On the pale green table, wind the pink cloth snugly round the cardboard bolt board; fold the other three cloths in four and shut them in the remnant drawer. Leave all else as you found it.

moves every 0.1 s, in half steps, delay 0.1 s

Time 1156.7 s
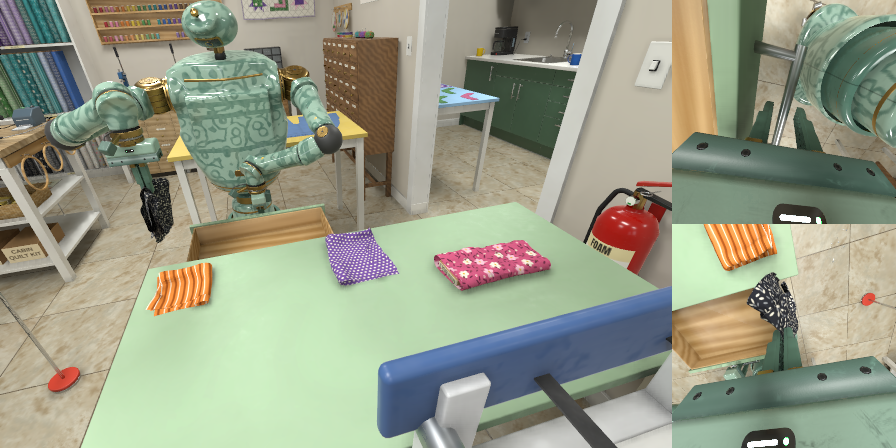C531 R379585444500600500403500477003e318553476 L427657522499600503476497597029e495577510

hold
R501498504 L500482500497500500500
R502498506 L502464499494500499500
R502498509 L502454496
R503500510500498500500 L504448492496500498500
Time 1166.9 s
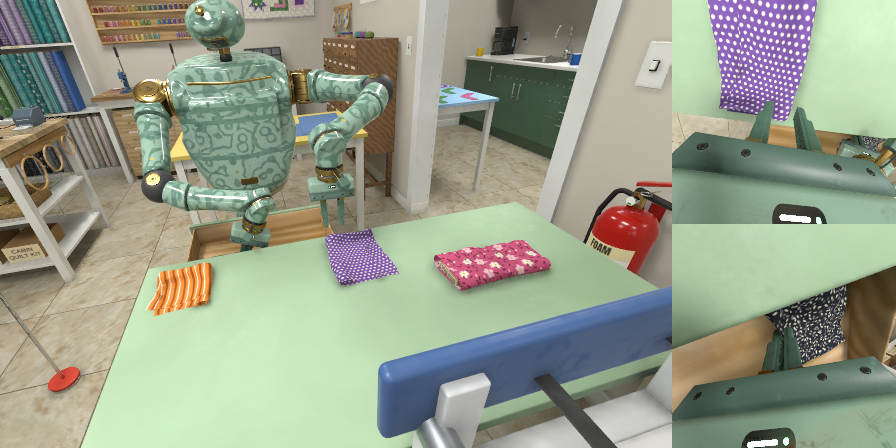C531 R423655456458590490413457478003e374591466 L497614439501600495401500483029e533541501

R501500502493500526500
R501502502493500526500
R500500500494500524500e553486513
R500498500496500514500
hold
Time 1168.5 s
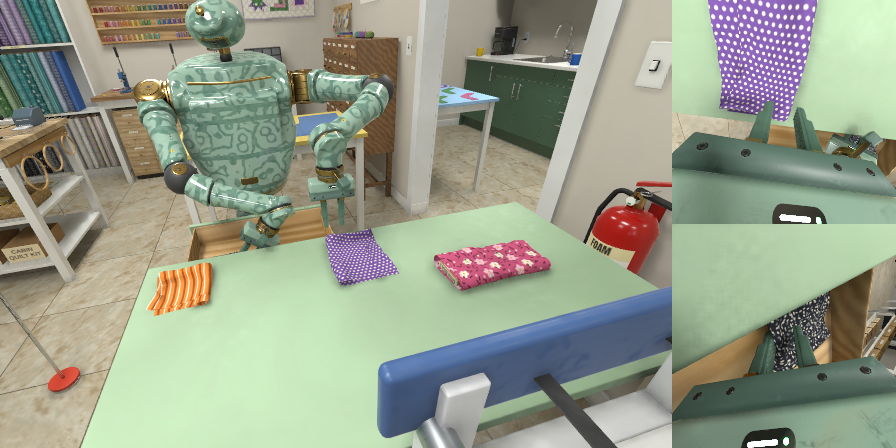C531 R424655456438577485425436482026e390587469 L497614439501600495401500483029e533541501

hold
R519478507500500497500e518474490
R538460515502500493500e526456484
R531456513503500487500e504464476
R513460510505500481500
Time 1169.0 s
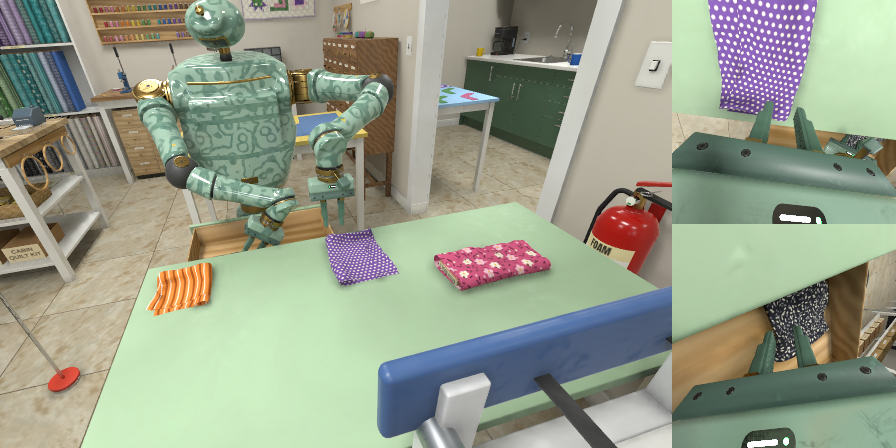C531 R429649458441579485423439481026e393582467 L497614439501600495401500483029e533541501

R499462508508500475500
R492462506507500471500
R483464504507502468500
R473466502509502470500
R459468498509500470500e398510486
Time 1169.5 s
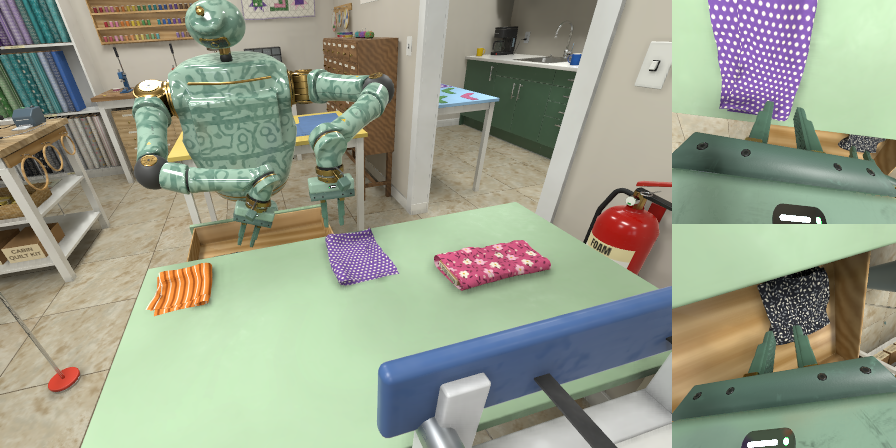C531 R427639460464593491410463478026e378577458 L497614439501600495401500483029e533541501

R452470495507500471500e394514497
R466482497504500483500
hold
hold
hold
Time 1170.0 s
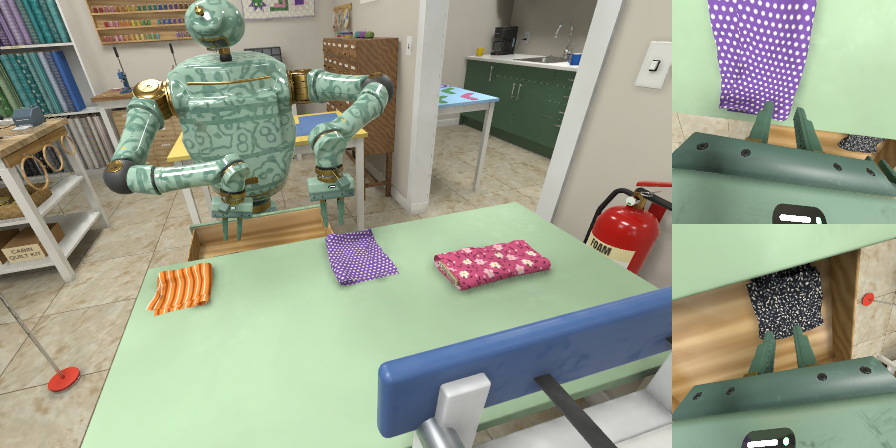C531 R420634459480598495405479476026e358579456 L497614439501600495401500483029e533541501

R484468490502500493530 L496500495502498499526
R468438477503500487500 L497500490
R466438466504502486500 L497502487503498497500
R476450458503502487500 L498504488503498497500
R484460446502500490500e470488499 L500504487502498499500
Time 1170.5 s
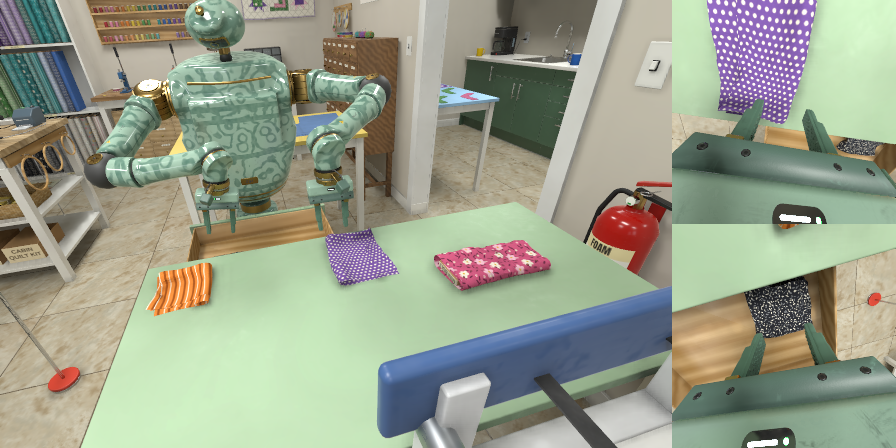C531 R414623453489599497404488477056e349574454 L496615436502600497402502482055e530541499

R490468435e486492499 L500502484502498499500
R494476424502500496500 L502504483502498499500
R501482419501500494500 L503504485502498499500
R502488418 L501506486502498499500
R503496419499500498500 L500508484
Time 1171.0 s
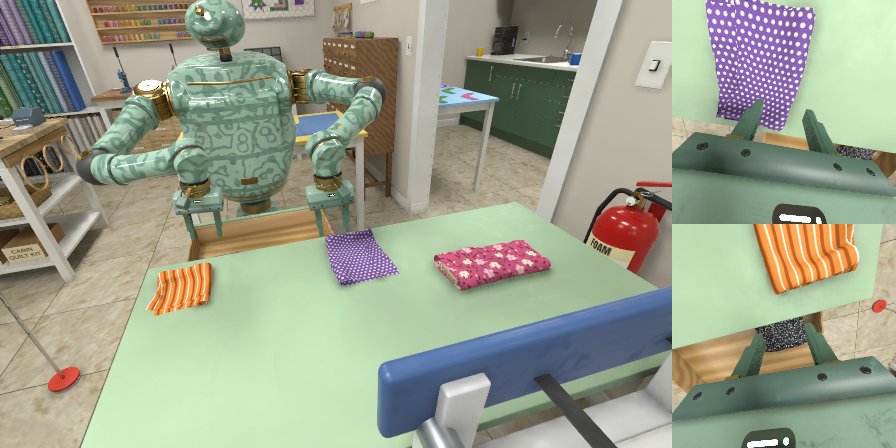C531 R413616433494600499403494476056e346571454 L497616432504600499402503480055e527542496

R506502420499500498500e536510499 L502510483502500499500
R507508421499500498500 L502510483
R509516423499500498500 L500512484501500502500
R509520430 L501514486
R507512458
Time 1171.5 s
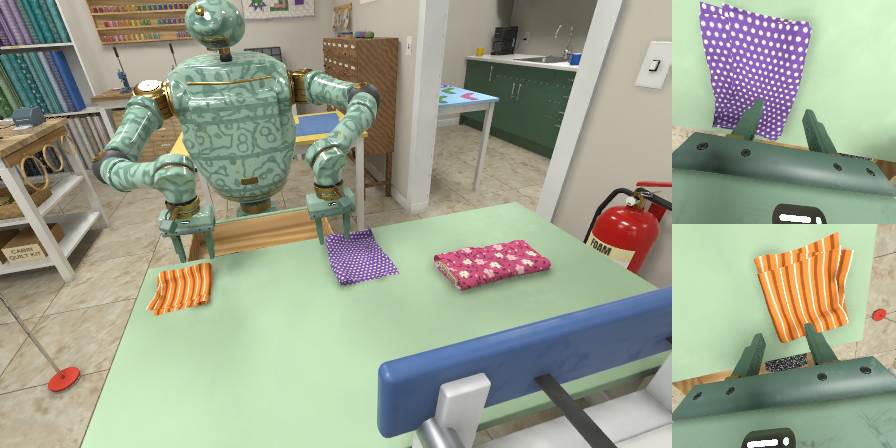C531 R414618411496600500403496476056e356571453 L497620427503600501402503480055e522545492

hold
R500498500
hold
hold
L500500500502500499500
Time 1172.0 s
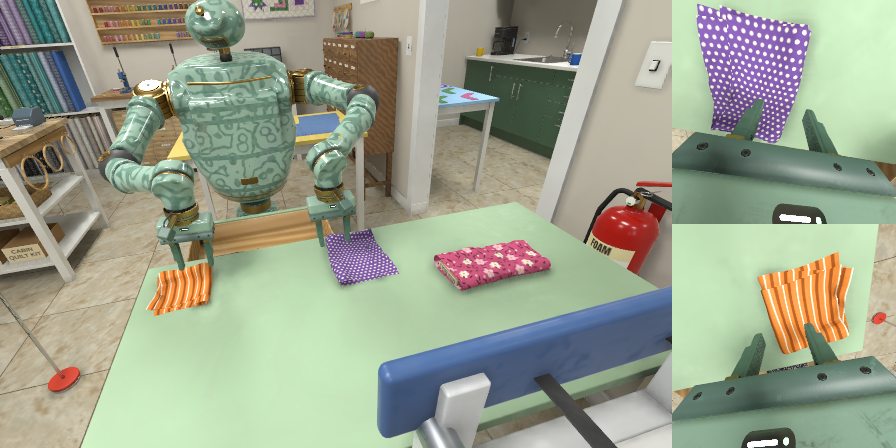C531 R415619407496600499403496476056e360571453 L497620427503600501402503480055e521546491

R500512500 L500510500
R500534500 L500532500500502500500
R502546499 L500544500
R502544499 L500542500500502500500
R500534500 L498534501
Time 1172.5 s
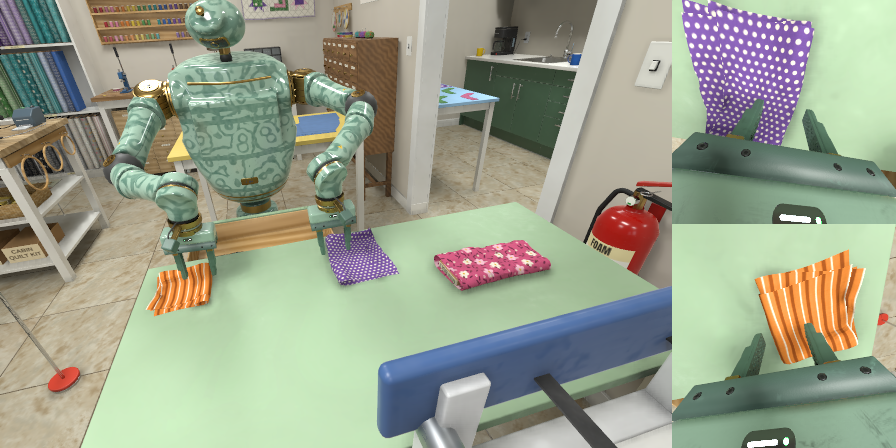C531 R415627407496600499403496476056e361574454 L497628426504600501402504481055e520550491

R498528501 L500526503
R498524501 L501522502
R501518502 L500516500
R501510502 L498510501
L498504501
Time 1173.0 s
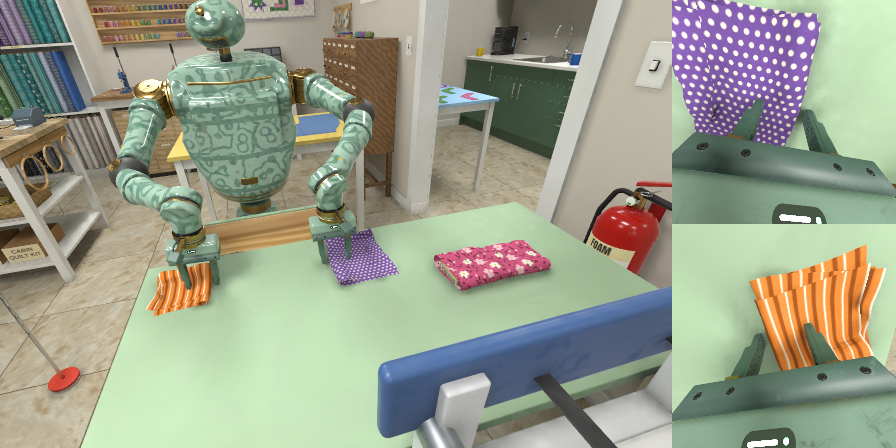C531 R416633407496600499403496476055e363577455 L497634426504600501402504481055e518554490

R498502501
hold
hold
R490502500500500500493 L508498504499500498493
R483502498500500503500 L517500504500500497500
R486502499500500503493 L513500503502500499493
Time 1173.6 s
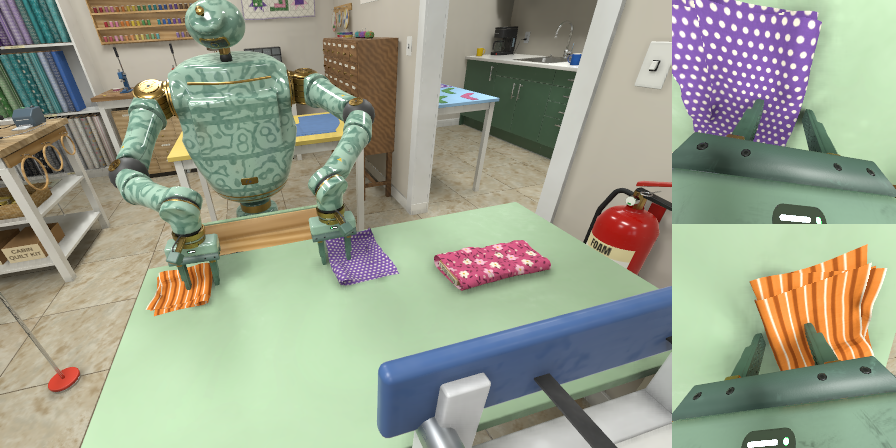C531 R415634407497600499403497476049e362578456 L498635427504600501402504481048e518555491

hold
R494502499501500502495 L500498500500500500496
hold
L498500501500500500497
hold
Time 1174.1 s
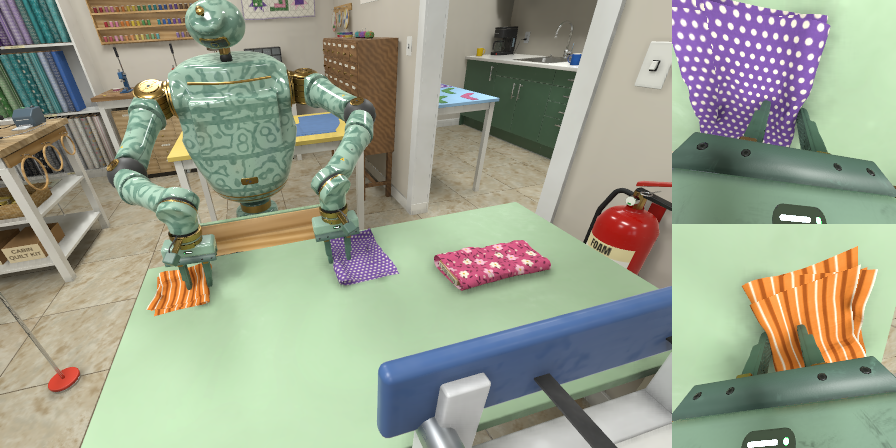C531 R413634407496600499403496476037e361578455 L499635427505600501402505481037e519555491

hold
hold
R490502498500500503493 L507500502500500497493
R485502497498500504500 L514502504
R487502497498500504493 L511502504500500497493
hold
